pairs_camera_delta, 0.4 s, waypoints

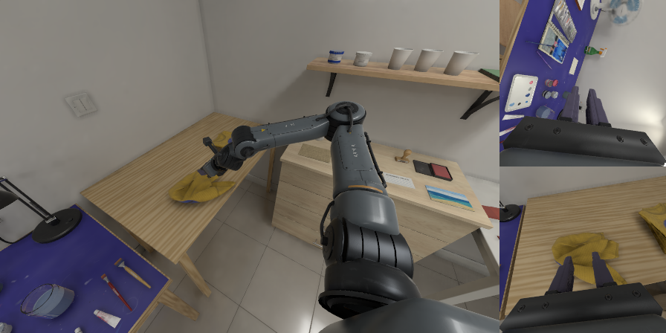R -189 9 701, -61 17 77, 54 -63 56, 36. L -464 465 56, -91 25 33, -41 -70 -58, 18. Base. Head -72 42. Camera 689, 0 -74 -67

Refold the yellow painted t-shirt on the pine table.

R: position x=-27 y=+13 z=-14 rotation rx=+0.0 ry=-2.0 rz=-1.8 | L: position x=+0 y=+0 z=+0 | base forward=+7 left=+0 turn_left=-2.8 | head pan=+0.1 tilt=+0.0
